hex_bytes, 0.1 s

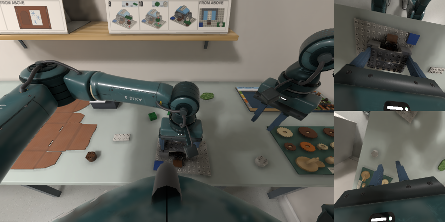R 290 300 247, 1 100 1, -63 0 78, 35. L 39 393 217, 0 100 0, -100 0 8, 94. Base. Head 0 46. Camera 457, 0 72 70, 100 0 0

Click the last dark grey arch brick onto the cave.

800800800800800800ADD8008007DA8008008000D4800800800800800
